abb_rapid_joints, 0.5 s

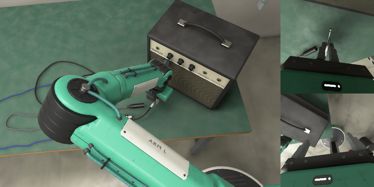R joints 123 10 -97 75 -58 97 -115, 577 29 435, 0 0 -100, 0 -100 0, 110. L joints -56 130 25 113 98 -48 8, 504 366 46, -1 0 -100, -63 -78 0, 11. Torso joints 632. Camera 145 432 880, 43 -1 -90, -9 -100 -3
T_ROB_R: MoveAbsJ [123.0,9.7,-96.9,75.0,-58.4,97.5,-114.5], vmax, fine, tool0;
T_ROB_R: g_MoveTo 110.0;
T_ROB_L: MoveAbsJ [-56.2,129.9,24.5,112.7,98.1,-48.2,8.2], vmax, fine, tool0;
T_ROB_L: g_MoveTo 11.3;
Set_torso [632.5];

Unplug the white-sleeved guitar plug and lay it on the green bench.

T_ROB_L: MoveAbsJ [-60.6,131.1,24.3,111.2,95.5,-44.6,9.9], vmax, fine, tool0;
T_ROB_L: g_MoveTo 0.3;
